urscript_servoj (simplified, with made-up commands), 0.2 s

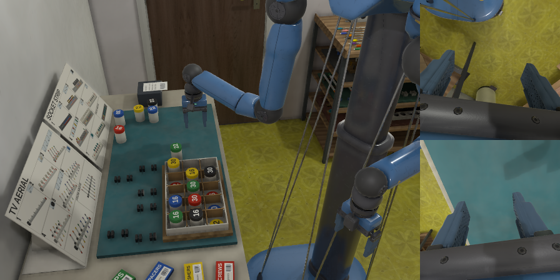R joints 70 -1 106 1 -105 52, 201 -539 105, 1 1 -100, 85 -52 0, 62. L joints -3 -45 138 0 -93 0, 169 211 117, 0 0 -100, 5 100 0, 94. Torso joints 831. Base. Camera 885 563 1042, -44 -65 -62, -81 58 -3
right: servoj([1.2183, -0.0198, 1.8536, 0.0105, -1.8389, 0.9009])
right: rq_move(88)
left: servoj([-0.0507, -0.7804, 2.4024, 0.0018, -1.6256, -0.0026])
left: rq_move(0)
set_torso([0.831])
set_base([0.000, 0.000, 0.0000])

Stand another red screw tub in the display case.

right: servoj([1.3436, 0.0844, 1.7359, 0.0014, -1.8220, 0.7728])
left: servoj([-0.0522, -0.7805, 2.4024, 0.0011, -1.6256, -0.0012])
set_base([0.000, 0.000, -0.0002])
